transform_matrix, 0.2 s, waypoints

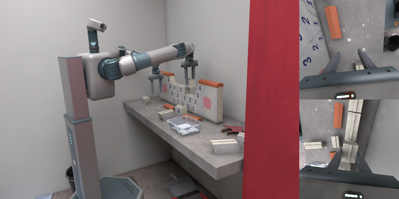R 762 -141 251, 0 0 -100, 99 -17 0, 49. L 652 173 138, 0 0 -100, -99 16 0, 68. Base. Camera -488 -1501 592, 52 82 -25, 83 -55 -6
right matrix: 0.167 0.986 0.004 0.762 0.986 -0.167 -0.002 -0.141 -0.002 0.004 -1.000 0.251; gripper: 0.049
left matrix: -0.165 -0.986 -0.004 0.652 -0.986 0.165 0.000 0.173 0.001 0.003 -1.000 0.138; gripper: 0.068
base: 0.000 0.000 0.000

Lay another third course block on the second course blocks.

right matrix: 0.167 0.986 -0.001 0.761 0.986 -0.167 -0.003 -0.140 -0.003 -0.001 -1.000 0.206; gripper: 0.039
left matrix: -0.165 -0.986 -0.004 0.652 -0.986 0.165 0.001 0.173 0.000 0.004 -1.000 0.138
